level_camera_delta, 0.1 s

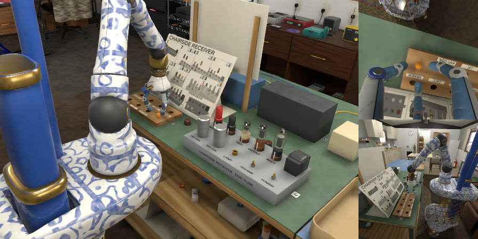R -65 666 1224, 0 100 -1, -45 1 89, 51, tips 0 -34 147, 29 17 147, -29 17 147. Base. Camera 1528, 1 51 86, 100 -3 0

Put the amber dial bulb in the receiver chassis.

R498511498500500500490t500505500i496497500m505497500 B500500500
